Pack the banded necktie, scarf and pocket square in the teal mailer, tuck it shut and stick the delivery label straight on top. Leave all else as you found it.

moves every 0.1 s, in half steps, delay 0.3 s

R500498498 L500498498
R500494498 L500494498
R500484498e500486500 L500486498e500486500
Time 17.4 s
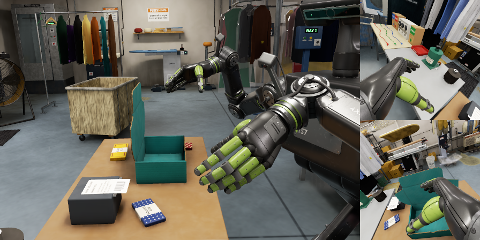C517 R503547495470556423405492531096t515488623i521606624m504606625r487607622l472604602e565582566 L516558368422559517526506596096t515512623i521394624m504394625r487393622l472396602e596552321

R502472498e502474500 L500472498e500472500
R502460498e500462500 L500460498e500462500
R500450498e496452501 L502450498e498456502
R500444498e494448501 L502446500e498452502
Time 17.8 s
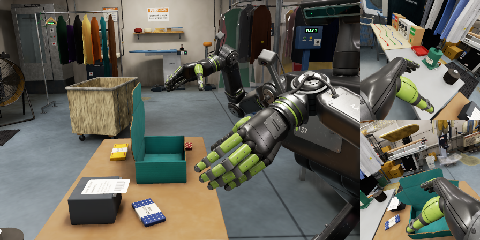C517 R503544495470556423405492531096t515488623i521606624m504606625r487607622l472604602e565579567 L516554368422559517526506596096t515512623i521394624m504394625r487393622l472396602e596549321

R500450498e498452502 L500452500e500454500
R500458498e502460500 L500460498e500460500
R502456500e500458500 L500456498e500458500
R502458498e500462500 L502458498e500460500
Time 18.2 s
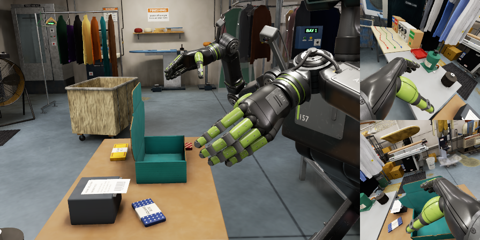C517 R503534495470556423405492531096t515488623i521606624m504606625r487607622l472604602e564568567 L516544368422560518526506596096t515512623i521394624m504394625r487393622l472396602e596539322

R502460498e500462500 L502460498e500462500
R500462498e502464498 L502462498e500462500
R500460498e502462498 L500460498e500460500
R502454498e500456500 L500458498e500456500
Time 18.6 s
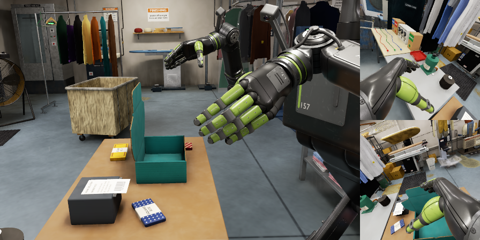C517 R503525495470556423405492531096t515488623i521606624m504606625r487607622l472604602e564559567 L516535368422560517526506596096t515512623i521394624m504394625r487393622l472396602e596531322

R502456498e500458500 L502458498e500458500
R502458498e500460500 L502458498e500460500
R502464498e504466499 L502464498e502462500
R502474498e509476498 L502476498e502470498
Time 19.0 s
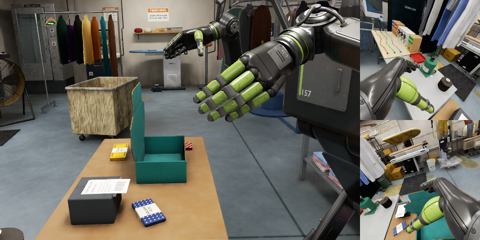C517 R503516495470556423405492531096t515488623i521606624m504606625r487607622l472604602e564550567 L516526368422560517526506596096t515512623i521394624m504394625r487393622l472396602e596522322

hold
hold
hold
R502496500
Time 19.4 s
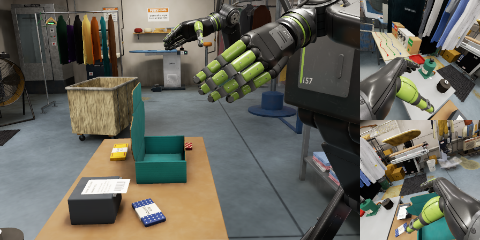C517 R503511495470556423405492531096t515488623i521606624m504606625r487607622l472604602e565545566 L516521368422560517526506596096t515512623i521394624m504394625r487393622l472396602e596516321

L502496500
hold
Ri499500500m500491500r500498500
Ri497500500m500470494r500475500l501490505
Ri495500500m501447474r501445484l504460505
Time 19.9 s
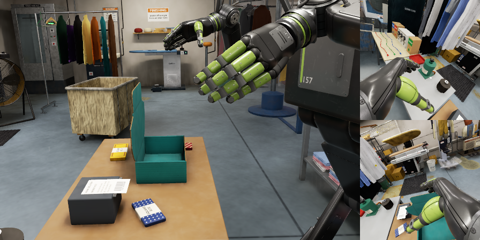C517 R503511495470556423405492531096t515488623i521606624m504606625r487607622l472604602e565545566 L516521368422560517526506596096t515512623i521394624m504394625r487393622l472396602e596516321

Ri495500500m502449453r502441459l507438484
Rm502469457r502461446l506448457
Rr502487462l503475456
Rm501499492l500497475
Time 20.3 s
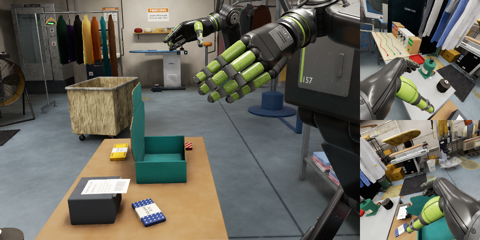C517 R503511495470556423405492531080t515488623i517605624m505562610r488565615l474578610e565545566 L516521368422560517526506596096t515512623i521394624m504394625r487393622l472396602e596516321

Rr500500495l500500493
Rm500500499r500500498l501500498
Rl501500498
Rl501500498 Li498500500m500512501r500507501l500501501
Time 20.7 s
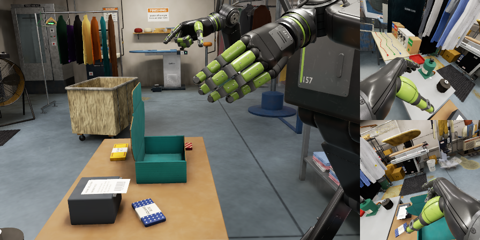C517 R503511495470556423405492531072t515488623i515605624m507544575r490540567l478539564e565545566 L516521368422560517526506596096t515512623i521394624m504394625r487393622l472396602e596516321

Rl500500498 Li496500500m500543488r500533498l502518507
Li495500500m501559464r502561474l505549500
Rl500500499 Lm502545454r502555453l507563474
Li498500500m502520465r504531452l505544454
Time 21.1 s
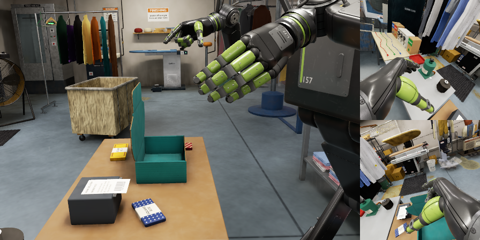C517 R503511495470556423405492531072t515488623i515605624m506544574r490540566l479538561e565545566 L516521368422560517526506596095t515512623i519394624m504411625r487404623l472400605e596516321

Lr502506471
Lm501502493r500501488l501501482
Lm500501495r500500494l501500493
Ll501500496
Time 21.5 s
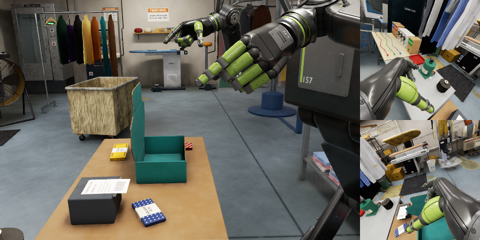C517 R503511495470556423405492531072t515488623i515605624m506544574r490540566l479538560e565545566 L516521368422560517526506596072t515512623i516395624m506456579r490460572l478462567e596516321

Lm500500499l500499497
hold
hold
hold
hold
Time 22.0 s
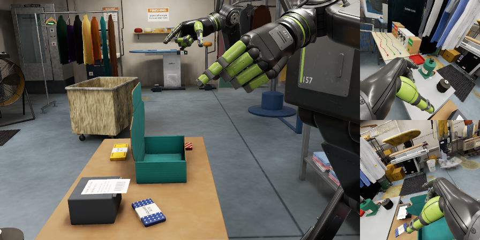C517 R503511495470556423405492531072t515488623i515605624m506544574r490540566l479538560e565545566 L516521368422560517526506596072t515512623i516394624m506457574r490460566l479461560e596516321

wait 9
R497512503505494503500t500506502i500488502 L502498498498508498500t500495501i500504501
R490530508512488509500t500512502i500484502 L503498497495516493500
R483554513524482513500t500511501i500491501 L502498492493526486500t500494501i500505501
R477570520534476515500t500511500i500496500 L500500490490534479500
R477578524539472517500t500502500i500496500l500501499 L501508486487540475500
R476582528543470519500t500515501i501480500m500500497r500500498l500500498 L502514482487542473500
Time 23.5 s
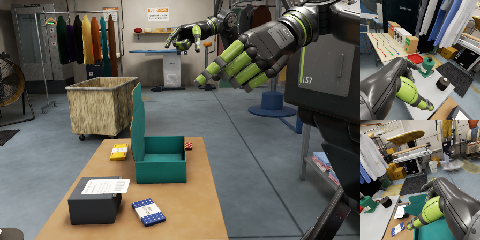C517 R500518497473562426404484522054t515498625i515592626m506544574r490540566l479538560e569551565 L516522368428565524537507593064t515507624i516399625m506457574r490460566l479461560e601515320

R480580528543470519500t500505500i500495500m500500499r500500499l500500499 L505522478487544475500
R484576529543468517500t501521499i501484499m500500498r500500498l500500498e529508500 L507528475487546477500
R485574532543468517500t500494499i499511500m500500502r500500501l500500501 L510536472486546479500
R484572535543468517500 L512540472486546481500
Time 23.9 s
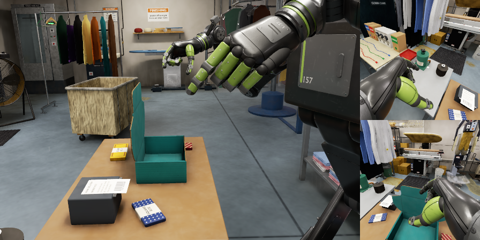C517 R495537503479578442405469493037t515509626i516579626m506544573r490540565l479539559e576558562 L517525365451579536564504576062t515505624i516401625m506457574r490460566l479461560e609515317

R488574538541466519500 L514546472487548483500e526502495
R489576543541464519500i500504499 L514550472487548483500
R490574547539464519500 L515550470487550485500
R491574551539462517500 L514552472487550485500
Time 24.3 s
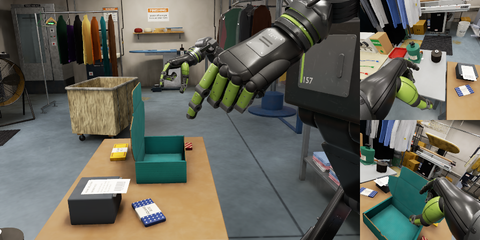C517 R492554511479591463415465460046t515505625i515589626m506544574r490540566l478539560e581559562 L520535359478589541587499549062t515505624i516401625m506457574r490460566l479461560e616516316

R494576556539462519500 L515552470487550485500
R495576562537462518500 L515554470487550485500
R496578567535460518500 L515554466489548485500
R498578567535458520500 L517552467491548486500
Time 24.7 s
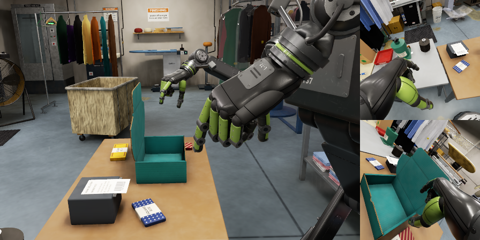C517 R490571523474595484435470430048t515503625i515590625m506544574r490540566l478539560e583560562 L524547353504593536598490515062t515505624i516401625m506457574r490460566l479461560e617519316

R498576565535458520500 L517546469491542486500
R499572561532458521500 L514540472490534488500
R501562545530456521500 L510530480493526492500
R502554527526456522500 L507520485495516495500
